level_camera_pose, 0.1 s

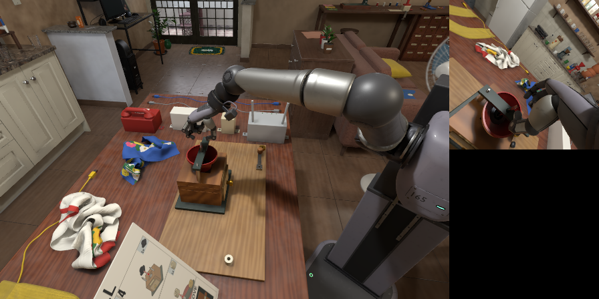R -75 415 533, -2 100 -9, -99 -1 14, 19, tips 14 18 91, 14 61 92, 5 37 62, -8 34 56. Base. Camera 1501, -1 65 76, 100 1 0
R481604383498600491401499514019t500500500i500500500m500500500r500500500 B500500500

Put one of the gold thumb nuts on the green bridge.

Rt500500501i500502502m500500502
